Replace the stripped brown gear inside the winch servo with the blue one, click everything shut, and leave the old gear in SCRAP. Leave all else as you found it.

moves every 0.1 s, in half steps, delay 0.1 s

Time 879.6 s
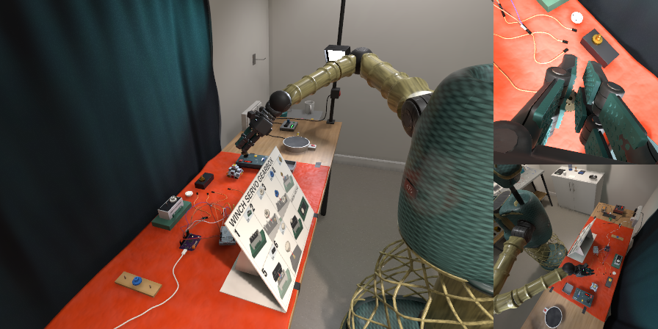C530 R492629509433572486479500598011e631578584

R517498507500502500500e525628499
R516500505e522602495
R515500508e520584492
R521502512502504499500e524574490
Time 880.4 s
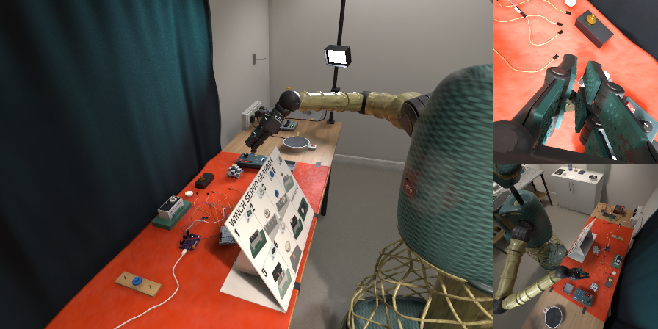C530 R506632518431572490485500599011e648622578

R579526551502516499500
R588534558502520499500
R589540558500522500500e604590432
R587546557500524500500e603580426
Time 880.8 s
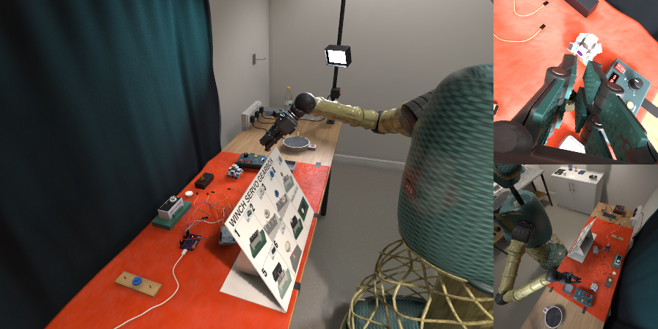C530 R522637529430571497497500600011e670644564

R582550556502526499500e598566425
R564554543502522499500e582548433
R542556529500514500500e567518454
R521546514500508500500e550488484
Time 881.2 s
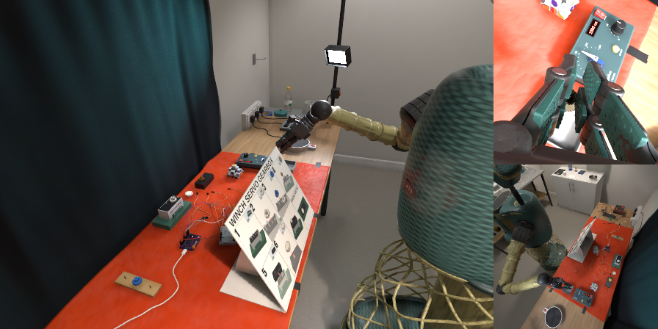C530 R539650540430571509513500599011e689655550

R510532505e530476501
R504518501e513484502
R502510499
R499504498
